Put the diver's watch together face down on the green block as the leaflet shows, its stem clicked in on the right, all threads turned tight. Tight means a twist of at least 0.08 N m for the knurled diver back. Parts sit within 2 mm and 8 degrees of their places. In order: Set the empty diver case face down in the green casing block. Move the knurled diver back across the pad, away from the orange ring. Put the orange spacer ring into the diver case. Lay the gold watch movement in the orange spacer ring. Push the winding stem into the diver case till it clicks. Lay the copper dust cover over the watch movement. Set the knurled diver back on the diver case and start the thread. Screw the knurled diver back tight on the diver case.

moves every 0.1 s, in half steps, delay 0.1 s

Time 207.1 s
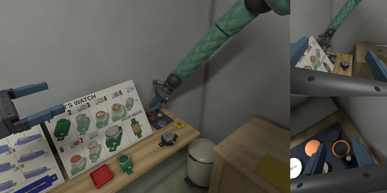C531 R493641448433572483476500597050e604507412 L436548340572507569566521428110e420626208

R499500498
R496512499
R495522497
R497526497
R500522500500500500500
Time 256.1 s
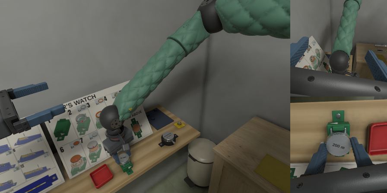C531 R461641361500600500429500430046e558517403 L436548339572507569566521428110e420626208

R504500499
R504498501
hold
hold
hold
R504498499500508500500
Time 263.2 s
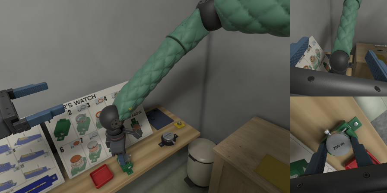C531 R461641361500600500506500400046e557515402 L436548339572507569566521428110e419626209

R502498499500568500500
R502498499500594500500e500518500
R504498499500608500500
R504498499500610500500
R502498499500608500500e498518499
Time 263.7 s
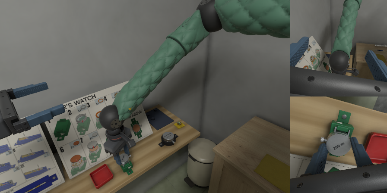C531 R461641361500600500441500419046e558517403 L436548339572507569566521428110e419626209

R502498499502610499500
R502498499502610499500
R504498499501608502500
R504498499501610502500e504522501
R504498499500610500500
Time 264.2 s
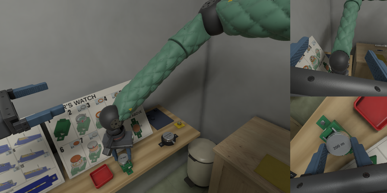C531 R461641361500600500400500508046e560520404 L436548339572507569566521428110e420626209

R504498499500610500500e498518499
R504498499500608500500
R502498499500610500500
R502498499500608500500
R504498499500610500500
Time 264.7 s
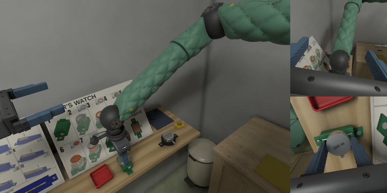C531 R461641361500600500455500589046e563524404 L436548339572507569566521428110e419626209

R504498499500612500500e504524499
R504498499500610500500
R504498499500608500500
R504498499502610499500e504526499
R504498499500608500500
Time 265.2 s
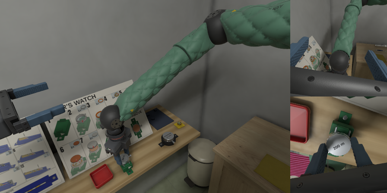C531 R461641361500600500553500585046e566529405 L436548339572507569566521428110e420626208

R501498498500610500500e501526498
R502498499500610500500
R501498498500610500500
R504498499500610500500e505532496
R504498499500610500500
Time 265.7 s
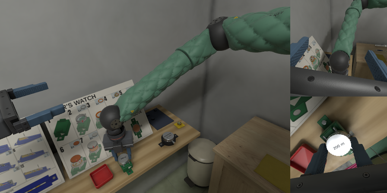C531 R461642361500600500600500499046e568535405 L436548339572507569566521428110e419626209

R504498499500602500500
R504498499500566500500
R502498499500524500500
hold
hold
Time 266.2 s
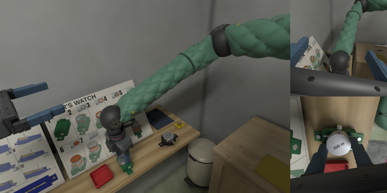C531 R461642361500600500576500435046e571541405 L436548339572507569566521428110e419626209

R501498498500482500510e487494498
R501496498500462500500
R502496499500434500500
R504496499500410500500
R504496499500398500500e485482498
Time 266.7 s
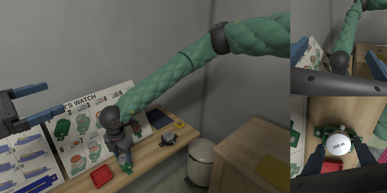C531 R461642361500600500591500458056e569538405 L436548339572507569566521428110e419626209

R504498499500396500500
R502498499500398500500e482482497
R501498498500398500500
R502494499500396500500e480482496
R504496499498396501500
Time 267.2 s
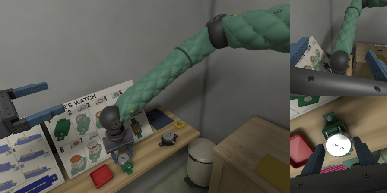C531 R461642361500600500587499550056e566532405 L436548339572507569566521428110e419626209

R502496499498398501500
R502498499500396500500e484484496
R502498499500398500500
R503496497500398500500
R503496497500396500500
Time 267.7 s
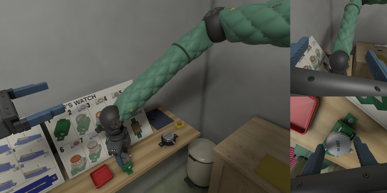C531 R461642361501600500508500600056e563526404 L436548339572507569566521428110e419626209

R502496499500396500500e486488496
R502498499498394501500
R502498499500404500500
R504498499500440500500
R504496499500478500500
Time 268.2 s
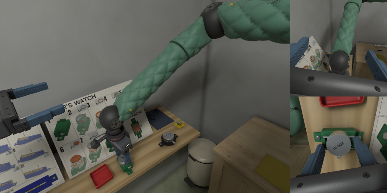C531 R461642361501600500429500570056e561522404 L436548339572507569566521428110e419626209

hold
R502496499
R502496499500502500481
hold
hold
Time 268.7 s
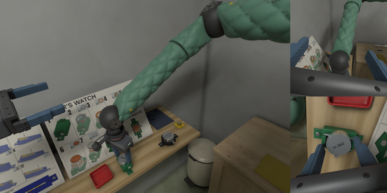C531 R461641361501600500418501557056e561522404 L436548339572507569566521428110e419626209

hold
hold
R502498499501508502500
R502498499501516502500e498506499
R504498499500526500500
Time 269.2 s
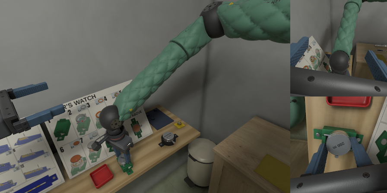C531 R461641361500600500420500560045e561522404 L436548339572507569566521428110e419626209

R502500499500538500500
R502500499500562500500
R502500499501584502500e502520499
R504500499501596502500
R504498499500598500500
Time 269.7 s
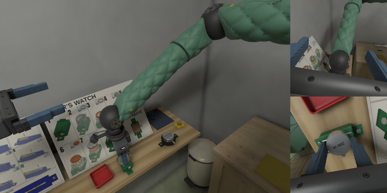C531 R461641361500600500455500589045e562524404 L436548339572507569566521428110e420626208

R504498499502598499500e502522499
R502498499502598499500
R502498499500598500500e499522498
R502500499500596500500
R504500499502598499500
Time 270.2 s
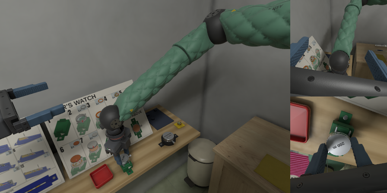C531 R461641361500600500552500586045e565528405 L436548339572507569566521428110e419626209

R504498499502598499500
R504498499500596500500e501524498
R504500499500600500500
R504498499500600500500
R504498499502598499500
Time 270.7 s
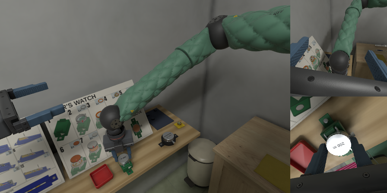C531 R461642361500600500599500511045e567533405 L436548339572507569566521428110e419626209

R504498499502596499500e501528496
R504498499500594500500
R504498499500560500500
hold
hold
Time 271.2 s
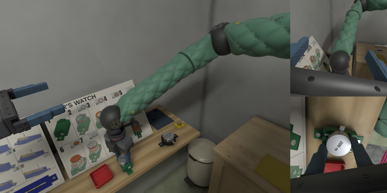C531 R461642361500600500583500444046e570539405 L436548340572507569566521428110e419626209

hold
R501498498500502500524
hold
hold
hold
R504488499
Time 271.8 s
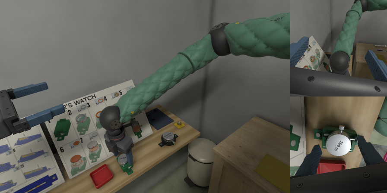C531 R461642361500600500582500443069e570540405 L436548339572507569566521428110e419626209

R504472499
R506450494500498500500e499472504
R512432486
R519420473
R529424458
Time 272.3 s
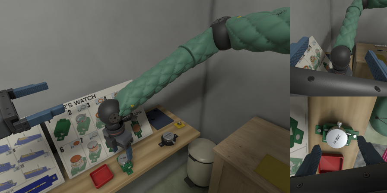C531 R462634361500600500583500444069e571533406 L436548340572507569566521428110e419626209

R534428452
R534432452e506464505
R528444460
R518460471
R512476484
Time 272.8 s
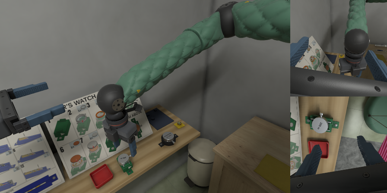C531 R470614349500600501583500444069e575523408 L436548339572507569566521428110e419626209

hold
hold
hold
R503498497
hold
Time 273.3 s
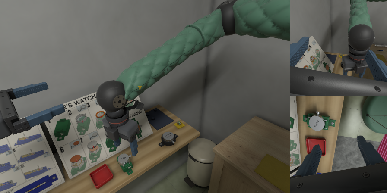C531 R471612347500600500583500444069e575522408 L436548340572507569566521428110e419626209

R503498497
R503498497
hold
hold
hold
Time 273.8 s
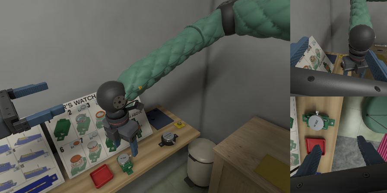C531 R471612346500600500583500444069e575522408 L436548339572507569566521428110e419626209

hold
hold
hold
hold
hold
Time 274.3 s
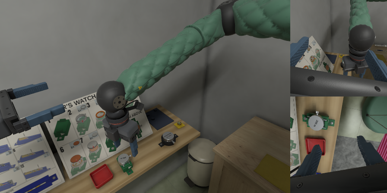C531 R471612346500600500583500444069e575522408 L436548339572507569566521428110e419626209

done
